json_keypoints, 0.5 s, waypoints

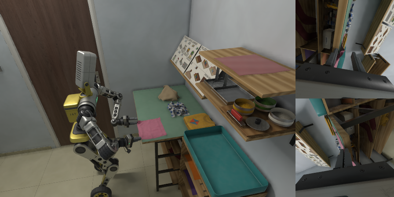R 412 -171 786, 91 34 -24, -26 0 -97, 2. L 411 52 800, 100 -5 -4, 4 0 100, 42. Base. Camera 359 -1208 1826, 12 84 -53, 99 -17 -5
{"right": {"points": [303.2, -211.7, 815.7, 415.0, -170.9, 796.9, 409.3, -170.9, 775.8]}, "left": {"points": [291.6, 58.9, 804.5, 412.5, 52.5, 830.8, 410.1, 52.4, 768.8]}, "base": [0.0, 0.0, 0.000]}

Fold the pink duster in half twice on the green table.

{"right": {"points": [303.1, -211.7, 815.7, 414.9, -170.9, 796.8, 409.3, -170.8, 776.0]}, "left": {"points": [288.4, 58.4, 807.1, 409.2, 52.1, 834.1, 407.1, 51.8, 772.0]}, "base": [0.2, 0.0, 0.000]}
